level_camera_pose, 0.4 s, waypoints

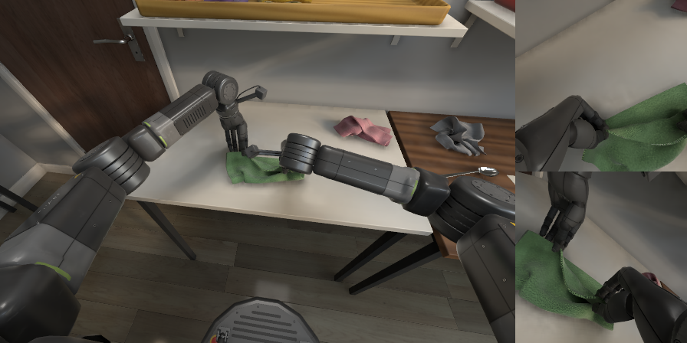R 79 493 407, 1 100 7, 11 -7 99, 0, tips 16 37 125, 22 52 126, 4 52 126, -12 47 122, -28 49 109. L -51 496 481, 13 84 -53, -7 -53 -85, 0, tips 14 -41 125, 20 -50 125, 4 -51 125, -13 -47 121, -27 -49 110. Base. Head 8 46. Camera 536, -1 78 62, 100 1 0
R520623352501600507511493599000t500500500i500500500m500500500r500500500l500500500 L487624370513584447493447415000t500500500i500500500m500500500r500500500l500500500 B500500500 E500500

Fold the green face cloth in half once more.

R520623352500600506510494599000t503533484i498483492m501491496 L487623370513584448493448415000t505467484i499518492m501509495r500499500 E501500
